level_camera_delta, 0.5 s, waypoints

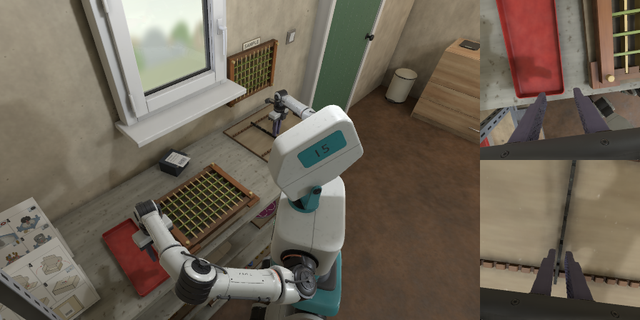R 246 1090 1375, 0 100 0, 71 0 71, 18. L -275 999 528, -1 100 0, 71 0 70, 50. Base. Camera 1147, 2 69 72, 100 -2 0

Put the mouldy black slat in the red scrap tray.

R500509500500500500500 L500500500 B500500500
